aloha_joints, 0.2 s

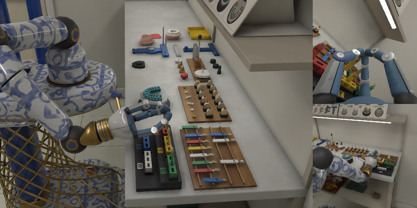R joints 117 71 44 110 76 67 -100, 371 -398 131, 96 2 29, -10 -92 39, 5, tips 0 -11 146, 7 4 145, -10 6 147. Torso joints 454. Base. Camera 285 -1126 596, 8 85 -52, 100 -8 0
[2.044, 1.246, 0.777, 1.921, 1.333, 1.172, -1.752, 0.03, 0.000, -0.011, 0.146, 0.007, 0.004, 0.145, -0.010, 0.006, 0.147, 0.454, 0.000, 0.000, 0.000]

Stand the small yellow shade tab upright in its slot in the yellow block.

[2.039, 1.334, 0.777, 1.880, 1.346, 1.207, -1.808, 0.00, 0.000, -0.009, 0.146, 0.008, 0.005, 0.145, -0.007, 0.003, 0.146, 0.454, 0.000, 0.000, 0.000]
